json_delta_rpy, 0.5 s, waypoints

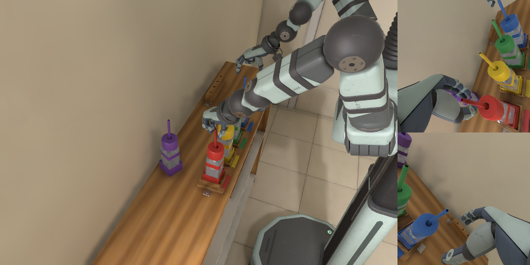R 441 -158 223, 1 0 -100, 100 0 1, 70, tips 12 -2 105, 20 80 105, 5 80 105, -8 34 55. L 447 195 222, 1 0 -100, -87 50 -1, 20, tips 13 -23 104, 20 -56 105, 6 -56 106, -8 -34 56. Base. Camera 245 875 875, 26 -69 -68, -93 -37 2

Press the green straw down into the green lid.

{"right": {"position": {"x": -0.2, "y": 0.0, "z": 0.0}, "grip": 0.88, "thumb": {"thumb_x": 0.6, "thumb_y": -0.2, "thumb_z": 0.0}, "index": {"index_x": 0.0, "index_y": 0.2, "index_z": 0.0}, "middle": {"middle_x": 0.0, "middle_y": 0.2, "middle_z": 0.0}, "ring": {"ring_x": 0.0, "ring_y": 0.0, "ring_z": 0.1}}, "left": {"position": {"x": 0.0, "y": 0.1, "z": 0.0}, "grip": 0.09, "thumb": {"thumb_x": 0.1, "thumb_y": -6.1, "thumb_z": 0.0}, "index": {"index_x": 0.0, "index_y": 7.4, "index_z": 0.1}, "middle": {"middle_x": 0.0, "middle_y": 8.8, "middle_z": -0.7}, "ring": {"ring_x": 0.0, "ring_y": 0.1, "ring_z": 0.5}}}
